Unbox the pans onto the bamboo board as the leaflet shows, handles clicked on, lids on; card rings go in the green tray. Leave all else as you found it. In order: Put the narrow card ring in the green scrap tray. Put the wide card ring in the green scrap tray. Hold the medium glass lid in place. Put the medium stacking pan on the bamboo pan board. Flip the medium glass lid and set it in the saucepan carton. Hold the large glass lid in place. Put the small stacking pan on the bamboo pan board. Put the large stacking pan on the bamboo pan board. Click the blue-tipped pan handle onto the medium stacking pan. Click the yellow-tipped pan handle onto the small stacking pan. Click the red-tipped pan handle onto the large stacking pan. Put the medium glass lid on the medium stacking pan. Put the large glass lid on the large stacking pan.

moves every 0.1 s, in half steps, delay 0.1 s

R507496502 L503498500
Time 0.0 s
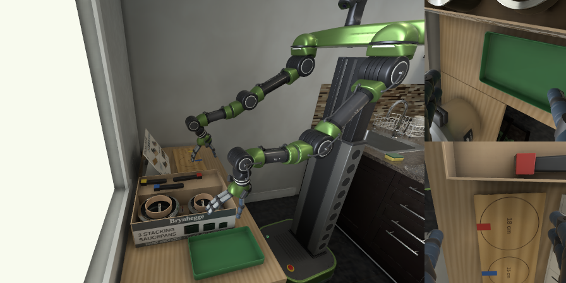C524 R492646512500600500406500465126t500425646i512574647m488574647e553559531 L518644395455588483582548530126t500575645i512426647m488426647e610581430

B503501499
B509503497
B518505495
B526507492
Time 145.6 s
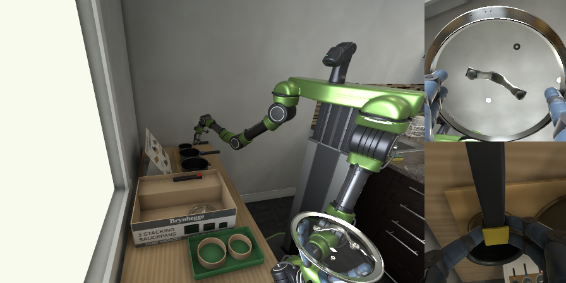C524 R469672624471594485532495405023t500480644i512521646m488521646e552637557 L574604329500400500562500421122t500572647i512433649m488432649e631661396

R501516502
hold
hold
hold
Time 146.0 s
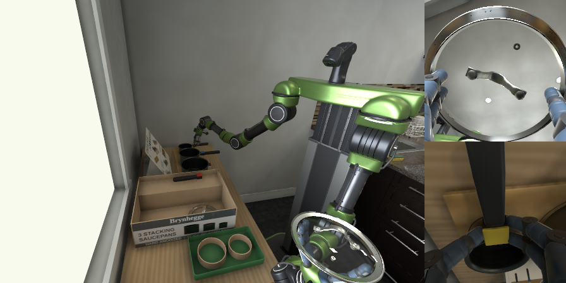C524 R469675624471595485532495405023t500480644i512521646m488521646e552637557 L574604329500400500562500421122t500572647i512433649m488432649e631661396

hold
R503498500
R503500500
R504502502
R506506500
R504510499t500524490i500476489
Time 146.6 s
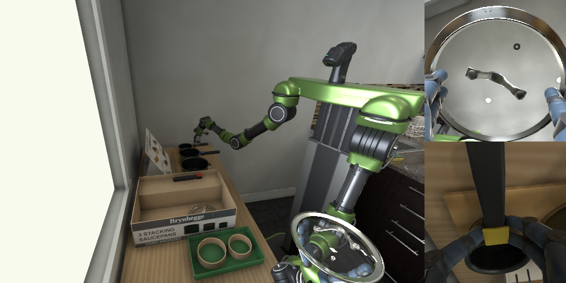C524 R469675624471595485532495405023t500480644i512521646m488521646e552637557 L574604329500400500562500421122t500572647i512433649m488432649e631661396

R503512497
R502510499
R503510500
R503508500
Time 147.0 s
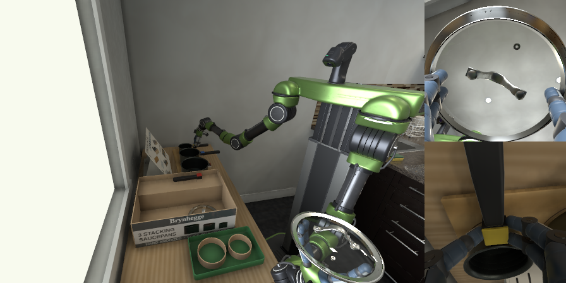C524 R469678624471595485532495405023t500480644i512520646m488521646e552637556 L574604329500400500562500421122t500572647i512433649m488432649e631661396

hold
hold
hold
R503502500
R503506500
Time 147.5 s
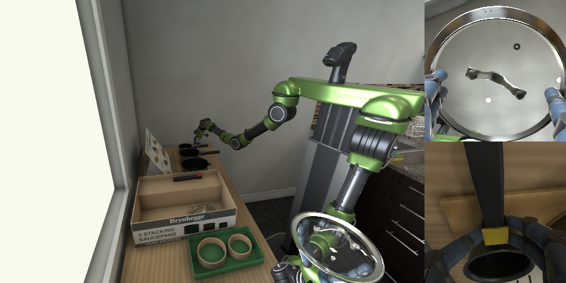C524 R469679624471595485532495405023t500480644i512520646m488521646e552637556 L574604329500400500562500421122t500572647i512433649m488432649e631661396

R503510500
R502510499
R503514497
R503518497
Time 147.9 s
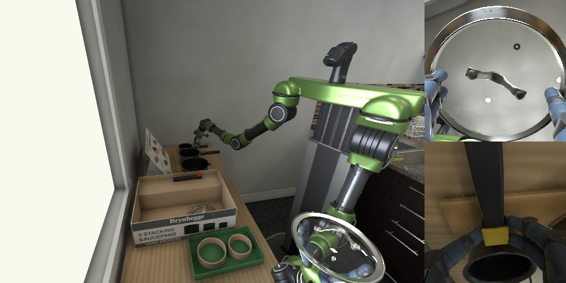C524 R469680625471594486532495405023t500480644i512520646m488520646e552637556 L574604329500400500562500421122t500572647i512433649m488432649e631661396

R502518499
R500518497
hold
R500514497
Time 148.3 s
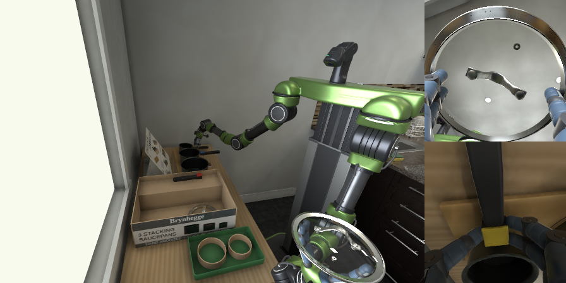C524 R470681625470594486532496405023t500480644i512520646m488520646e553638556 L574604329500400500562500421122t500572647i512433649m488432649e631661396

R500506497
R500498497
R500492497
R500490497
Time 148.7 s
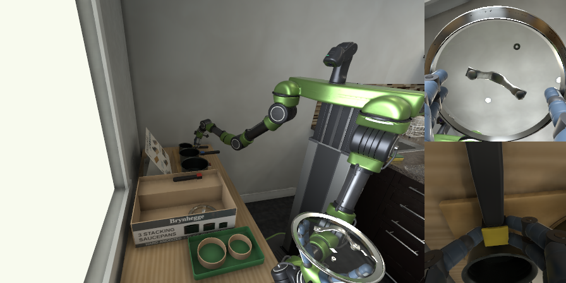C524 R469681625470594486532496405023t500480644i512520646m488520646e553638556 L574604329500400500562500421122t500572647i512433649m488432649e631661396

R502490499
hold
hold
hold
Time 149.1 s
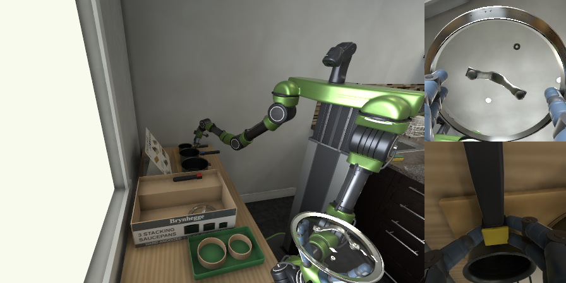C524 R469680624471595486532495405023t500480644i512520646m488520646e552638556 L574604329500400500562500421122t500572647i512433649m488432649e631661396

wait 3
R504498499t500513496i500488496m500488496
R504500499t500499500i500499500m500499500
Rt500499500i500501500m500501500
R502500499t500498500i500502500m500502500
